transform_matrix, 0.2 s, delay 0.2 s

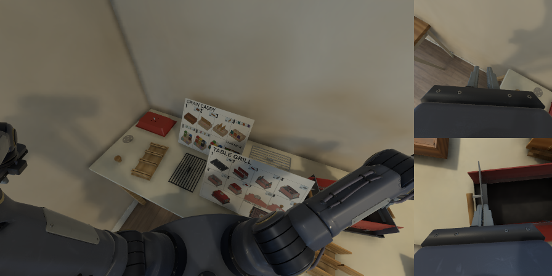R 138 -772 128, -33 9 -94, 28 96 0, 2. L 302 568 378, 5 62 -79, 100 -9 0, 17. Base. Camera 47 -9 790, 63 -7 -77, -11 -99 0
right matrix: -0.903 0.279 -0.327 0.138 0.262 0.960 0.095 -0.772 0.341 0.000 -0.940 0.128; gripper: 0.002
left matrix: 0.069 0.996 0.050 0.302 0.782 -0.085 0.617 0.568 0.619 -0.003 -0.785 0.378; gripper: 0.017
base: 0.000 0.000 0.000

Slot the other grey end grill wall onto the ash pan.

right matrix: -0.901 0.284 -0.327 0.138 0.267 0.959 0.097 -0.772 0.341 0.000 -0.940 0.127; gripper: 0.016
left matrix: 0.069 0.996 0.050 0.302 0.782 -0.085 0.618 0.568 0.620 -0.003 -0.785 0.378
